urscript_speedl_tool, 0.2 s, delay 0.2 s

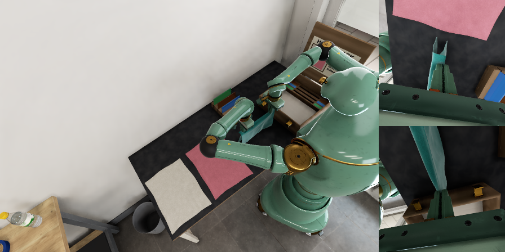R 279 1031 717, 0 100 1, -53 -1 85, 3. L 110 1031 610, 0 100 -1, -52 1 85, 2. Base. Camera 1203, -16 83 54, 98 19 0

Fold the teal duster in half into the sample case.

speedl(in_tool([0.029, -0.045, -0.150, -0.01, 0.03, 0.55]), a=5) # right
rq_move(243) # right
speedl(in_tool([0.014, 0.062, -0.150, 0.00, 0.01, 0.60]), a=5) # left
rq_move(244) # left
set_base([0.000, 0.000, 0.00])
